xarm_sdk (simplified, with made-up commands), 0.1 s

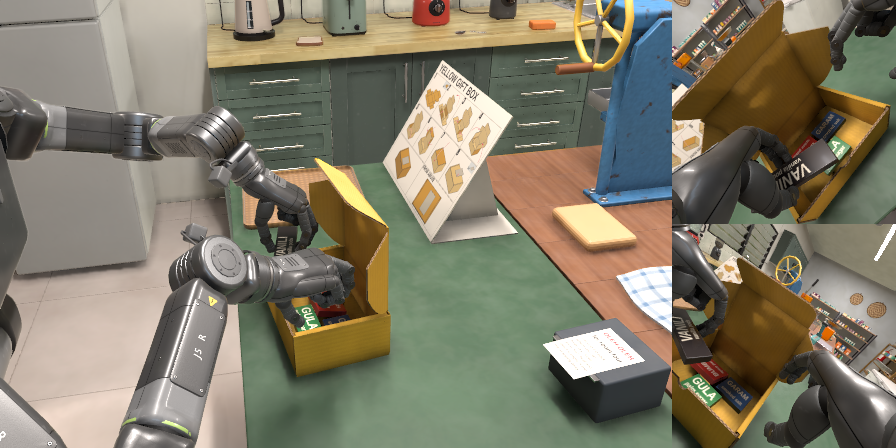R 477 -52 144, 30 24 -92, 88 31 37, 60, tips 15 9 124, 24 84 125, 6 85 125, -10 40 66, -21 39 60. L 459 148 127, -3 0 -100, -98 21 3, 31, tips 15 -23 124, 24 -69 125, 6 -69 125, -10 -43 56, -22 -42 51. Base. Camera 349 -781 688, 18 85 -49, 97 -23 -3
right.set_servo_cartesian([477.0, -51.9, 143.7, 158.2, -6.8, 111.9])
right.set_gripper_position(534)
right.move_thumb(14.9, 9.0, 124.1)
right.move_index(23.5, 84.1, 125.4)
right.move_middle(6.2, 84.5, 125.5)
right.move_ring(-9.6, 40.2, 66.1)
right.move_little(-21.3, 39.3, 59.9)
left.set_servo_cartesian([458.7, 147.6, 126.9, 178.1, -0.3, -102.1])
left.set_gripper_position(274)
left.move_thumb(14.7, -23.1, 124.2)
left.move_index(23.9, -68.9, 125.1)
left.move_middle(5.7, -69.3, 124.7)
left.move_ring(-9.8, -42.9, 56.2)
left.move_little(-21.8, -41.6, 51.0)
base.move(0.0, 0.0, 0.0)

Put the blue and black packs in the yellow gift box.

right.set_servo_cartesian([475.0, -63.0, 146.7, 157.1, -6.8, 113.0])
right.set_gripper_position(535)
right.move_thumb(15.0, 9.2, 124.5)
right.move_index(23.5, 84.3, 125.4)
right.move_middle(6.2, 84.7, 125.5)
right.move_ring(-9.6, 40.2, 66.2)
right.move_little(-21.2, 39.3, 60.0)
left.set_servo_cartesian([460.5, 140.7, 126.6, 177.6, -0.1, -100.1])
left.set_gripper_position(145)
left.move_thumb(15.1, -33.4, 122.1)
left.move_index(23.0, -63.5, 123.9)
left.move_middle(6.5, -65.2, 123.6)
left.move_ring(-10.0, -42.7, 56.1)
left.move_little(-21.4, -41.6, 50.9)
